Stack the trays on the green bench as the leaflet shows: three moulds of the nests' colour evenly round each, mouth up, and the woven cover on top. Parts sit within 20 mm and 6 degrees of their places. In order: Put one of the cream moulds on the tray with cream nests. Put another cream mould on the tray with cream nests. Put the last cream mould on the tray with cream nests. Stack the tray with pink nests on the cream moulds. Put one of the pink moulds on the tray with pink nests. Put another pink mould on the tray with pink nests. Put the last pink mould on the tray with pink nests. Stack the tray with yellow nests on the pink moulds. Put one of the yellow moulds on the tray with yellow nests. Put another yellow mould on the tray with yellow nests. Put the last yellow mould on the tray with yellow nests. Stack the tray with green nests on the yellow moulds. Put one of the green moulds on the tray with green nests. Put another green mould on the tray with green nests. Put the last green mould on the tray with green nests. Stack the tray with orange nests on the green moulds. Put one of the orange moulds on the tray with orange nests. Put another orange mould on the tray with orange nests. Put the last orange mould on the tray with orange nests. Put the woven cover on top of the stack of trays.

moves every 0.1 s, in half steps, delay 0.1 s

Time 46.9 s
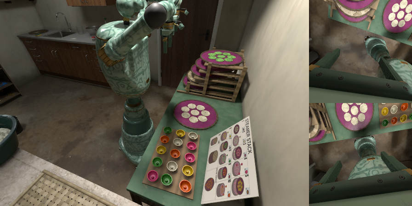C539 R518585492500600500470500405110e501526421 L538580575499600500470499405110e477518613

hold
B498501505
B494503517
B489506533
R495498505 B485509548
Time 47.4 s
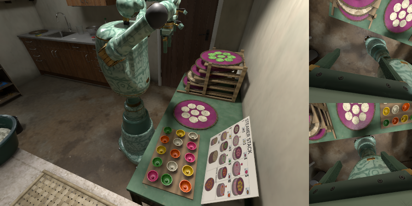C539 R518585495500600500473500404110e501526423 L534580578499600500473500404110e473518615

L495500505 B481510559
B478511566
B477512568
B478511565
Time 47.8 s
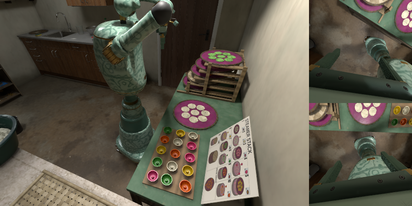C539 R510585515500600500491500400110e507526439 L512581600499600499491499400110e448518623

B481510558
B485508547
B490506532
B495503514
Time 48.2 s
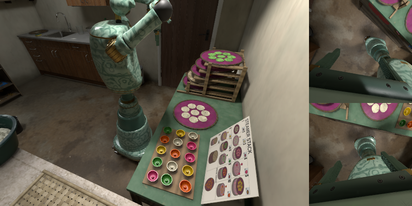C539 R500585531500600500507500400110e510526456 L489581615500600499506499400110e420518628

hold
hold
hold
hold
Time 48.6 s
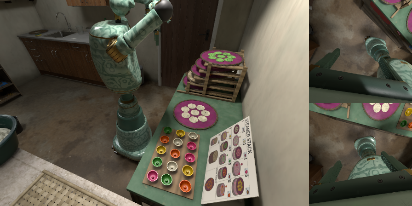C539 R500585531500600500508500400110e510526459 L487581615500600499508499400110e416518628

hold
hold
hold
R500502500 L500502498
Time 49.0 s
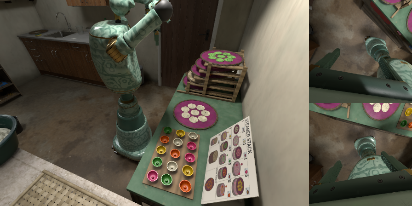C539 R500585532500600500508500400110e510526459 L487581616500600499508499400110e416518628

R500512500e504514500 L500512500e500508496
R500528500e508532501 L500528500e502528498
R502542498e510544501 L502542500e503548506
R502552500e512550501 L502552500e506566521
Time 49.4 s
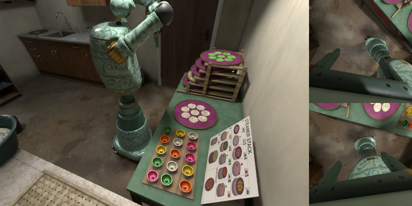C539 R500589531500600500508500400110e511529459 L487585615500600499508499400110e416520628

R500550500e512548501 L500552500e506568523
R498544500e510544501 L500544500e503554510
R498538500e510540501 L500538502e501536494
R500538500e510540503 L502536500e501528486
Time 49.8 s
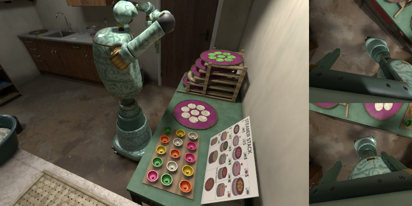C539 R500600532500600500508500400110e514540459 L488596616500600499508499400110e417534632

R500536500e510540501 L506538499e507528489
R500536500e510540501 L508542501500500502500e513532495
R498538500e510540501 L508544501502500504500e516536500
R498538500e510540501 L508544501502500504500e518538500
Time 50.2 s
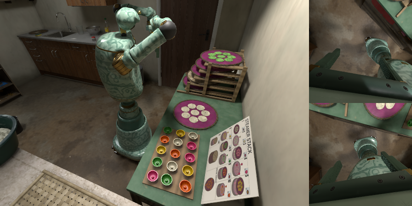C539 R500608532500600500508500400110e516548460 L489604616499600500508500400110e418540630

R498528498e508536501 L506536501e513536495
R498514500e504522500 L504520500500500502500e505524494
R496502500
hold
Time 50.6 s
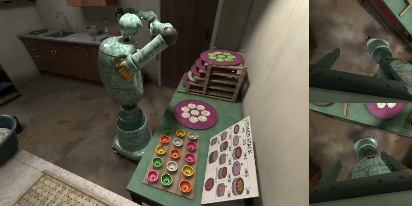C539 R500613532500600500508500400110e518555460 L490611616496600500508500400110e421547629

hold
hold
hold
E491496
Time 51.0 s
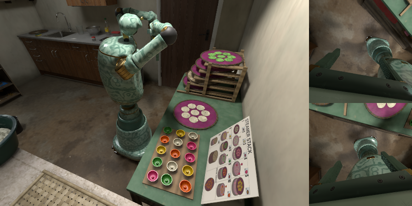C539 R500613532500600500508500400110e517555460 L490611616496600500508500400110e421547629

E473486
E456478
E454477
hold
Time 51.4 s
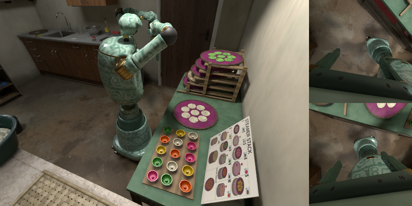C539 R500613532500600500508500400110e517555460 L490611616496600500508500400110e421547629

hold
hold
hold
hold
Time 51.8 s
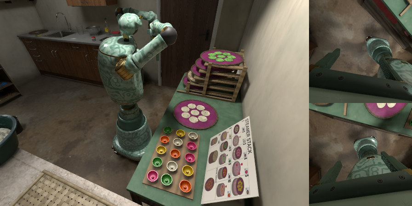C539 R500613532500600500508500400110e517555460 L490611616496600500508500400110e421547629

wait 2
R508504481500504502500 L516506499495498494500e508522521
R518512460502508504500 L536514497489494489500e516542543
R533526443503514506500 L558522495482490484500e527550550
R544540432503520510500 L572526491478486480500e530552547
